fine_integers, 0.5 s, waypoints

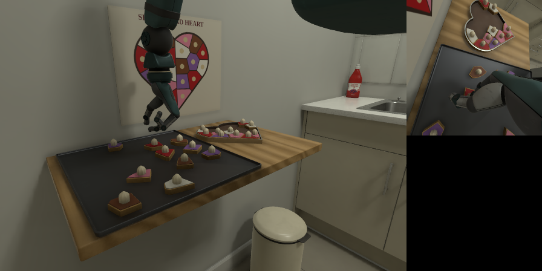R 568 69 59, 36 48 -80, -49 -63 -60, 0, tips 58 27 118, 20 44 118, 5 40 64. Base. Camera 26 406 234, 68 -68 -30, -71 -71 -1
56793,6864,5864,-23867,8104,-2623,0,5766,2724,11801,2011,4370,11814,510,4003,6433,0,0,0

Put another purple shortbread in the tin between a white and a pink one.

61784,14558,5046,-24220,6562,-2229,0,5739,2778,11802,2011,4376,11814,510,4011,6434,15,0,-3
